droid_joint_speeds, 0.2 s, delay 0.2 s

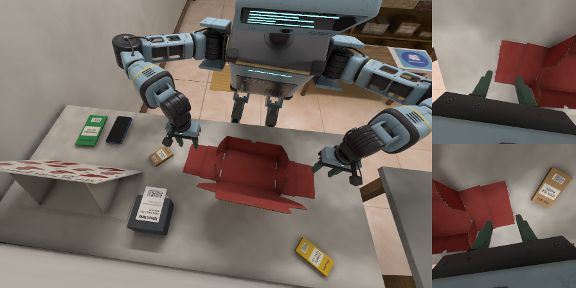R joints 141 56 -104 114 -78 82 -124, 478 -253 103, 0 9 -100, -1 -100 -9, 50. L joints 141 55 -105 114 -78 82 -124, 478 252 103, 0 -8 -100, -1 -100 8, 50. Torso joints 317. Base. Camera 859 -67 770, -52 -10 -85, -22 98 1

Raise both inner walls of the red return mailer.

[-0.19, -0.01, -0.06, -0.01, -0.18, -0.16, 0.00, 0.54, -0.18, 0.00, -0.06, 0.04, -0.18, -0.16, 0.07, 0.55, 0.000, 0.000, 0.000, 0.00]
